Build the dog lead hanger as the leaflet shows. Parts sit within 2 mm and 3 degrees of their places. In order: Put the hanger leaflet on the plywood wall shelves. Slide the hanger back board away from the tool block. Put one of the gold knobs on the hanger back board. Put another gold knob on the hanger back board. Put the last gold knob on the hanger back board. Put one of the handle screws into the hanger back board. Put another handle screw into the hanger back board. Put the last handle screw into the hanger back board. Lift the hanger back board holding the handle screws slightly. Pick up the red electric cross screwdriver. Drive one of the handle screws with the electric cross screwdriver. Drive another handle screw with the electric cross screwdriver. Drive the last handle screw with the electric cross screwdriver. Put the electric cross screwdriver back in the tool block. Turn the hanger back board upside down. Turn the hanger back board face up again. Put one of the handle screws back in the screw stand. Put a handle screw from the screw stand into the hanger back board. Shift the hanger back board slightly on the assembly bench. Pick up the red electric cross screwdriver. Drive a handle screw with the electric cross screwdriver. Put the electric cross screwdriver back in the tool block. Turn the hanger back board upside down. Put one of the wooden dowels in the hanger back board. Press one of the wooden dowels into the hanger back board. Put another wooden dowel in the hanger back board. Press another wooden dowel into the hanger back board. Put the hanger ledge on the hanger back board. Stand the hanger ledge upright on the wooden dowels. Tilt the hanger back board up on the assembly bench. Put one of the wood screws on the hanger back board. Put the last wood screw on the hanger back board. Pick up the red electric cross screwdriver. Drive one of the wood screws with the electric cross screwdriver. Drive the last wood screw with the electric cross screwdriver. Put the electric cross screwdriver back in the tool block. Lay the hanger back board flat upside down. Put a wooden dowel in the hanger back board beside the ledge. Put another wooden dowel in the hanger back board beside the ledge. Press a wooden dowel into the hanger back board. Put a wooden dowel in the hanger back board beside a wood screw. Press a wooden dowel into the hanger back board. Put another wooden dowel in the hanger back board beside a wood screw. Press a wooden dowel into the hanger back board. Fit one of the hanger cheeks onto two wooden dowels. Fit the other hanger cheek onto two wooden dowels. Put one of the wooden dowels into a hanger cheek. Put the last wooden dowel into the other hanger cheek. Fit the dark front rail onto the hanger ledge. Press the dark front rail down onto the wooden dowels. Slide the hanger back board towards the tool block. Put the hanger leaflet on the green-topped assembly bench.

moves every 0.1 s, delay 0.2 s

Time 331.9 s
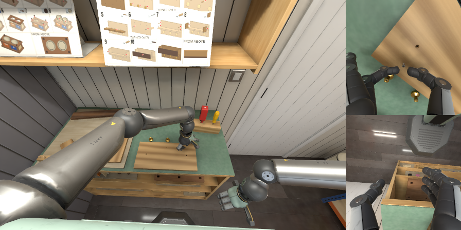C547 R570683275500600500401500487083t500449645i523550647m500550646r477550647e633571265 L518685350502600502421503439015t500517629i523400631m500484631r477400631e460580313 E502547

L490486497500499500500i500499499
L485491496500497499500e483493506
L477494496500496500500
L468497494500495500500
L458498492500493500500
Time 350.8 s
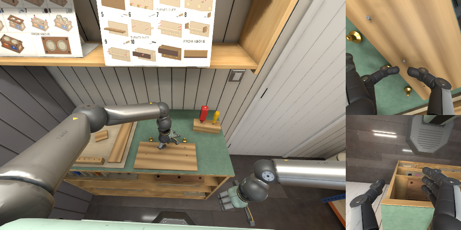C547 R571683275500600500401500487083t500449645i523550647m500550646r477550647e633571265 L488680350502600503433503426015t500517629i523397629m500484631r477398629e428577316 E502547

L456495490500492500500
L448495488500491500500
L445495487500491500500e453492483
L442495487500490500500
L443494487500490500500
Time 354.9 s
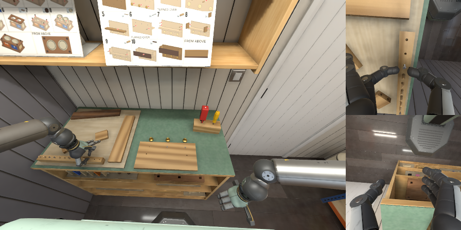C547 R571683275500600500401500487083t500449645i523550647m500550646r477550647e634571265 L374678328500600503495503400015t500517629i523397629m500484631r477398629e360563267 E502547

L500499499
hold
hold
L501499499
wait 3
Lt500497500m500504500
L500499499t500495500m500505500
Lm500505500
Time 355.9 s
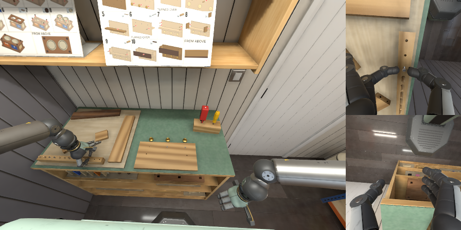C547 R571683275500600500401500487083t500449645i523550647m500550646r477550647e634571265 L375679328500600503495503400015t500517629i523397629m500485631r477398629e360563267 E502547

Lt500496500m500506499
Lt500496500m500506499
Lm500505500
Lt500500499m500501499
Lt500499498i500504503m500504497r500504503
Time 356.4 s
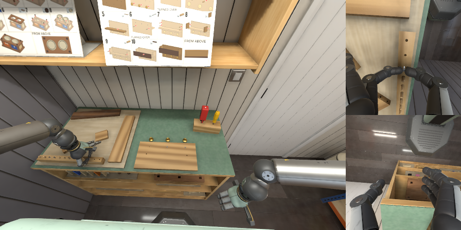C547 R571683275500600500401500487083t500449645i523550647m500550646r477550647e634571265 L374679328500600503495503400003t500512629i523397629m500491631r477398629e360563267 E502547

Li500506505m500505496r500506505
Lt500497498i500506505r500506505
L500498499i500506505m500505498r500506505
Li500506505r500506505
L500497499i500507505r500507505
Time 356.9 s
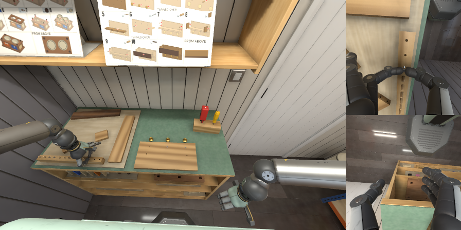C547 R571683275500600500401500487083t500449645i523550647m500550646r477550647e634571265 L374679328500600503495503400002t500512629i523402633m500492630r477402633e360563267 E502547

L501496499i500507504
L501495499t500498499m500503498r500502501
Li500503502r500501500
Li500499500
Li500498499
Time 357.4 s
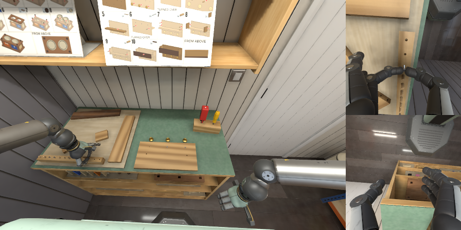C547 R571683275500600500401500487083t500449645i523550647m500550646r477550647e634571265 L374678328500600503495503400002t500512629i523412640m500492630r477410639e360563267 E502547

Lr500499499
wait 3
L500488499
L500479499
L501477499
L503481500
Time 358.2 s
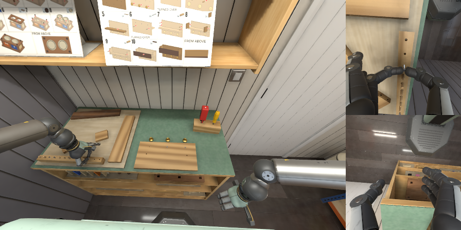C547 R571683275500600500401500487083t500449645i523550647m500550646r477550647e634571265 L374676328500600503495503400002t500512629i523410639m500492630r477410638e359562266 E502547

L507485501500501500500
L511490502500502500500
L519493506500504500500
L527494509500506500500
L537496510500508501500
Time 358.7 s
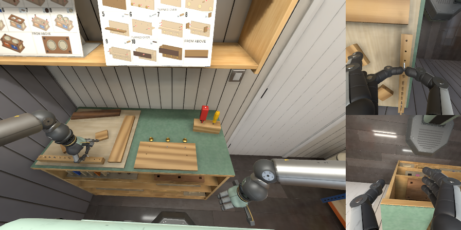C547 R571683275500600500401500487083t500449645i523550647m500550646r477550647e634571265 L376668328500600504494504400002t500512629i523410639m500492630r477410638e358560264 E502547

L547498511500511501500
L552503511499512500500e517504533
L553507511499513500500
L554507512500514500500
L553507513500513500500
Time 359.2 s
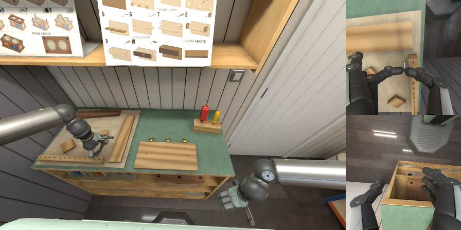C547 R571683275500600500401500487083t500449645i523550647m500550646r477550647e634571265 L395666334500600504480504402002t500512629i523410639m500492630r477410638e364562276 E502547

L553506515501513499500
L552505515500512499500
L553505516500512500500
L552505516501512500500e539506533
L551506515501512500500e540505530
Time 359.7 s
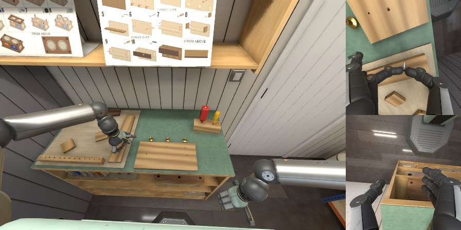C547 R571683275500600500401500487083t500449645i523550647m500550646r477550647e634571265 L423670341501600503456503410002t500512629i523410639m500492630r477410638e378567294 E502547

L551505515500512500500e543506528
L543508512500510500500e539508522
L534509510501509499500
L521512505
L508513501500502500500
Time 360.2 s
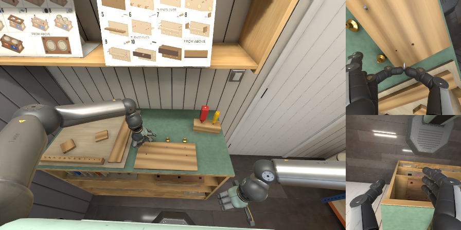C547 R571683275500600500401500487083t500449645i523550647m500550646r477550647e633571265 L453674351501600502436503423002t500512629i523410639m500492630r477410638e399571309 E502547

L501509499
hold
hold
L499499499
hold
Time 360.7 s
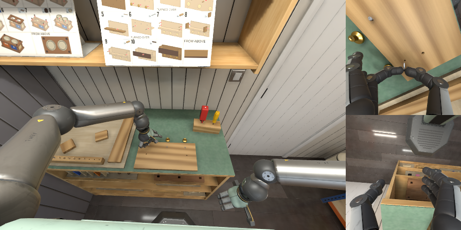C547 R571683275500600500401500487083t500449645i523550647m500550646r477550647e634571265 L459679352502600502432503426002t500512629i523410639m500492630r477410638e406574311 E502547

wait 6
L498499499
hold
hold
hold
L500503497
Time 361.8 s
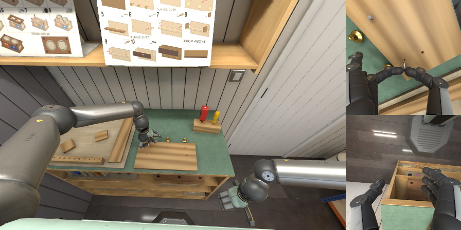C547 R571683275500600500401500487083t500449645i523550647m500550646r477550647e634571265 L459679352502600503432503426002t500512629i523410639m500492630r477410638e405574311 E502547

L501506496
hold
hold
hold
hold
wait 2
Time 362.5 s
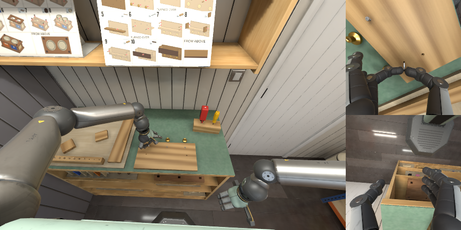C547 R571683275500600500401500487083t500449645i523550647m500550646r477550647e634571265 L459681352502600503432503426002t500512629i523410639m500492630r477410638e406575311 E502547

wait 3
L500501498
L501502498
hold
L500501499
L499501500
hold
L499500499
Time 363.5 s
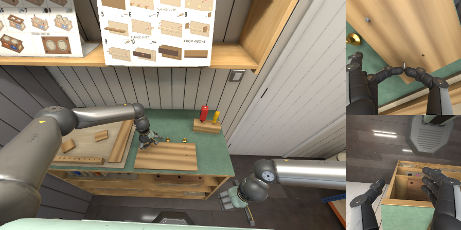C547 R571683275500600500401500487083t500449645i523550647m500550646r477550647e634571265 L459682351502600502432503426002t500512629i523410639m500492630r477410638e406576311 E502547

L499501499
L498501499
L498501500
hold
L499501499
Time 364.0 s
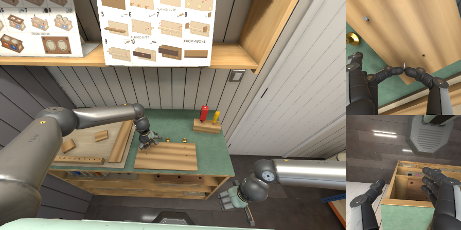C547 R571683275500600500401500487083t500449645i523550647m500550646r477550647e634571265 L459683352502600502432503426002t500512629i523410639m500492630r477410638e406576311 E502547

hold
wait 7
L500500499
hold
L500501499
L499501499
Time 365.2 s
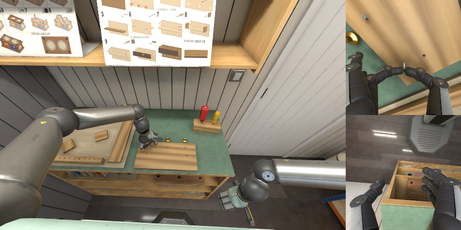C547 R571683275500600500401500487083t500449645i523550647m500550646r477550647e634571265 L459684352502600503432503426002t500512629i523410639m500492630r477410638e406576311 E502547

L499502499
hold
L500501499
hold
hold
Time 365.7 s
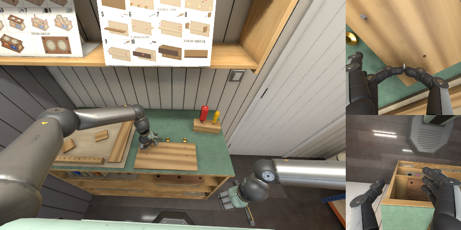C547 R571683275500600500401500487083t500449645i523550647m500550646r477550647e634571265 L459685352502600503432503426002t500512629i523410639m500492630r477410638e407577311 E502547

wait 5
Lt500499499m500501499
Lt500500501m500501500
Lt500501500m500499500
hold
Lt500502500m500498500
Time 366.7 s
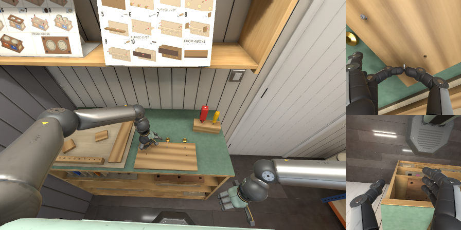C547 R571683275500600500401500487083t500449645i523550647m500550646r477550647e634571265 L459685352502600503432503426002t500512629i523410639m500492630r477410638e407577311 E502547

Lt500505500i500494496m500494500r500494496
Li500491493m500493500r500491494
Lt500503500i500490492r500491494
Li500492494r500493495
Li500495496r500496496
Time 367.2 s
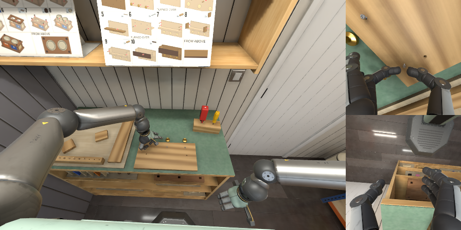C547 R571683275500600500401500487083t500449645i523550647m500550646r477550647e634571265 L459685352502600503432503426012t500517629i523404635m500487630r477404634e407577311 E502547

L499495499
L499488499r500498498
L499484499i500497497r500498498
L499486498i500496496
L499490499i500496496
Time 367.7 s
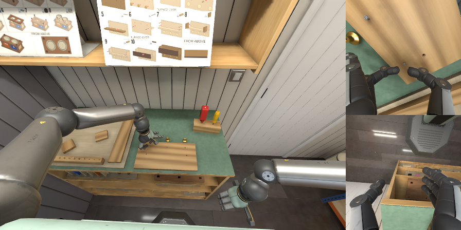C547 R571683275500600500401500487083t500449645i523550647m500550646r477550647e634571265 L459682352502600503432503426015t500517629i523401632m500485630r477401632e406576311 E502547

hold
Lr500497498
hold
Lr500496496
Li500498498
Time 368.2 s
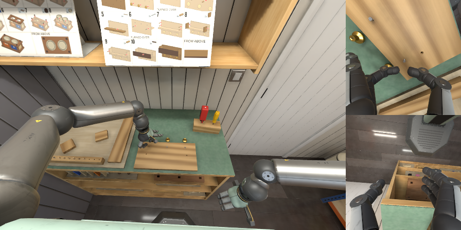C547 R571683275500600500401500487083t500449645i523550647m500550646r477550647e634571265 L459679352502600503432503426015t500517629i523401632m500485630r477401632e405574311 E502547

Lt500504505i500501500m500495505r500501501
Lt500520515i500508505m500480514r500510507
Lt500540518i500512508m500458518r500520514
Lt500547512i500516509m500451511r500524514
Lt500539504i500511505m500465503r500519510
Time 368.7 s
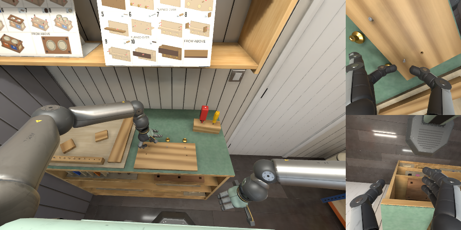C547 R571683275500600500401500487083t500449645i523550647m500550646r477550647e634571265 L459679352502600503432503426036t500527638i523409638m500473641r477404634e405574311 E502547

Lt500527497i500505501m500480497
Lt500514497m500491498
Li500498498
Li500501499
Lt500500499i500503501m500501500r500501500
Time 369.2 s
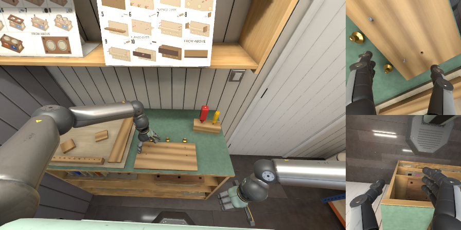C547 R571683275500600500401500487083t500449645i523550647m500550646r477550647e634571265 L459679352502600502432503426126t500574646i523424647m500427647r477426646e405574311 E502547

R498499502500497500500 L499499498500504500500t500496500i500507501m500505500r500505500
R496498505500492501500 L499499498501508500500t500493500i500509500m500508500r500508500
R493498508501488501500 L498498498501512499500t500490500i500510500m500510500r500510500
R492498510501485501500 L497498498501516499500t500490500i500510500m500510500r500510500e498493501
R491497511501482501500 L497498497501518499500t500491500i500510500m500510500r500510500
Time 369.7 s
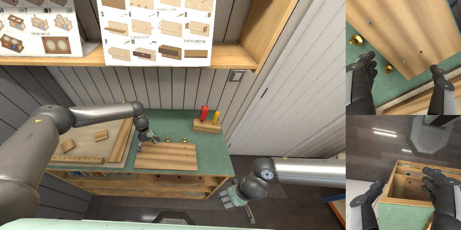C547 R570682276499600500402499479083t500449645i523550647m500550646r477550647e633570266 L459679352502600503427503432119t500570645i523433647m500433647r477433647e405574311 E502547

R491497512501482501500 L497498497501518499500t500493500i500511500m500510500r500511500
R490497513501482502500 L497499496501518500500t500494500i500510500m500509500r500510500
R491497513501482502500 L497499497501519500500t500494500i500504500m500504500r500504500
R491497512501481501500 L498498497501519499500t500493500i500503500m500503500r500503500
R491497512501482501500 L497498497501518499500t500496500i500504500m500503500r500504500
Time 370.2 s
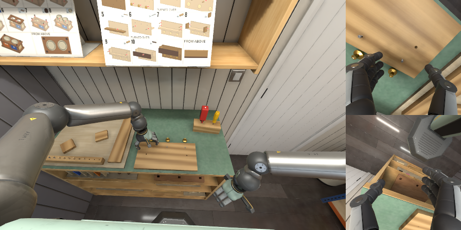C547 R566682282497600501412498452083t500449645i523550647m500550646r477550647e631570271 L458678351504600503410505457095t500559646i523447647m500447647r477447647e403571310 E502547

R491497512501482501500e492497513 L497499497501518499500t500503499i500500499m500499500r500500499
R491497512501482502500e491495513 L497499497501519499500t500501499i500501500m500501500r500501500
R491497512501482502500 L497498497501519500500t500497499r500499500
R491497512501482502500 L498498497501518500500t500484500i500508500m500507500r500508500
R491498511501482501500 L498498497501518499500t500498500i500500499m500499500r500500501
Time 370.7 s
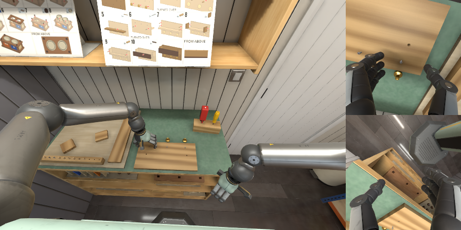C547 R561680290494600501434497425083t500449645i523550647m500550646r477550647e627569277 L457678349507600503401507491090t500556645i523450647m500449647r477450646e400569310 E502547

R491497512502481501500 L497499497501519499500t500499500i500499500m500499500r500499500e499492501
R491497512502481502500 L497498497501519499500t500504500i500496500
R492497511502482502500 L498498497501519499500
R492497511502482501500 L497499497502519500500
R492497511502482501500 L497498497502518500500
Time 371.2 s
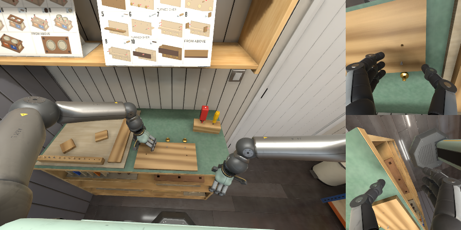C547 R556679296491600500464497407083t500449645i523550647m500550646r477550647e624568282 L456677348509600502404508526083t500551645i523451647m500450647r477451647e399565310 E502547

R492498510502482502500 L498498498501518499500
R492498510502482502500 L498499497501519499500
R492497511503482501500e492495510 L498499497502519499500
R492497511503482501500e490495511 L498498497502518499500
R492497511503482501500e492496509 L498498497502518499500
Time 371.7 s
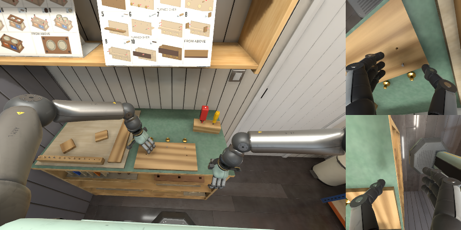C547 R552678303488599500498500400083t500449645i523550647m500550646r477550647e621567285 L455677347510599501419507558084t500552645i523450647m500450647r477450647e398563310 E502547

R492498510502482502500e493496508 L498498497502519499500
R492498510502482502500 L498499497502519499500
R493497511503481501500 L498499498503518499500
R492497511503481501500 L498498498503518499500
R492497511503482502500 L497498497502519499500
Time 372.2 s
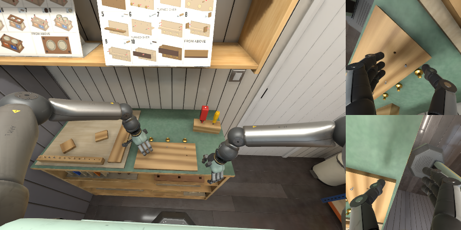C547 R547677310485599501535506406083t500449645i523550647m500550646r477550647e617564290 L454676346513599501447506585084t500552645i523450647m500450647r477450647e397560309 E502547

R491497511504482502500 L497499497502519499500e502494502
R491497512504482501500 L498499497503518500500
R492497513504482501500 L499498497503518499500
R491497513503482502500 L498498497502518499500
R490497512504482502500 L498498497503519499500e498502499
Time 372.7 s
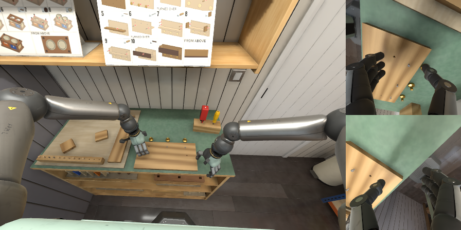C547 R543675317483599501564512424083t500449645i523550647m500550646r477550647e613562294 L453676345514599501479502598084t500552645i523450647m500450647r477450647e396557309 E502547

R490497513504482501500 L498499497503519499500
R491497513504482501500 L497499497503518499500
R491497513504483502500 L498498498503518499500
R491497513504483502500 L498498497503518499500e498501499
R491497513504482501500e486493510 L499498497503518499500e496505497
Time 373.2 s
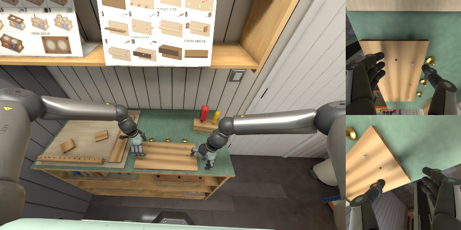C547 R538674324480598502585518451083t500449645i523550647m500550646r477550647e608560298 L451676344516599501514497599084t500552645i523450647m500450647r477450647e395556308 E502547

R491497513504482501500 L498499497503519499500
R490497513504482501500 L497499497503519499500
R491501512504484501500 L498498497504518499500
R493505511503486501500 L498498497504518499500e495502496
R496511506502490501500 L498498497504518499500e494508496
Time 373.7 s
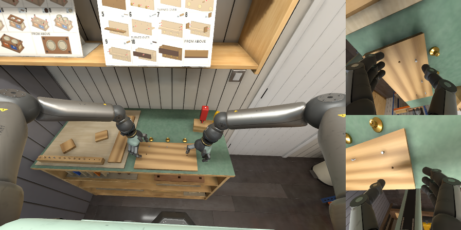C547 R533674331477597501595522480083t500449645i523550647m500550646r477550647e602558302 L451676343518598500544492589084t500552645i523450647m500450647r477450647e393556307 E502547

R498514502501495501500 L498499496504518499500
R499510499 L498498496504518499500
R500503500 L498498497504518499500
R501500499 L499498497504519499500
L498499496503519499500e497504497
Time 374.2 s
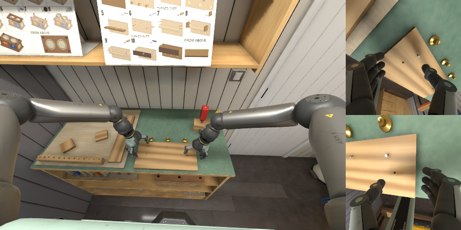C547 R531678335476597501597524496083t500449645i523550647m500550646r477550647e598560304 L449674342520598501574484566084t500552645i523450647m500450647r477450647e390556305 E502547

L498498497504518499500e497505498
L497499497504518499500
L498498497504519499500
L498498497504518499500
L498498497504518499500e497502497
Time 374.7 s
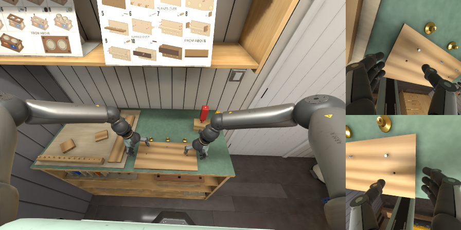C547 R531679335476597501597524496083t500449645i523550647m500550646r477550647e598560304 L448674341522597500591479535084t500552645i523450647m500450647r477450647e388556303 E502547

L498498497504518499500e496505496
L498502497503517499500
L499507497503515499500
L500512497502510499500
L500515499501505500500
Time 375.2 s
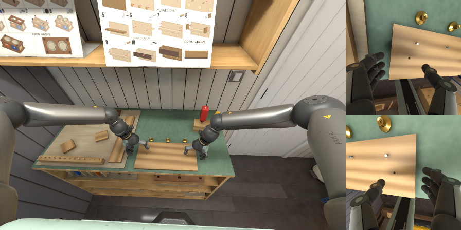C547 R531680335476597501597524495083t500449645i523550647m500550646r477550647e598561305 L447676340524597499597476503084t500552645i523450647m500450647r477450647e386557302 E502547

L500510499
L500504498
hold
hold
hold
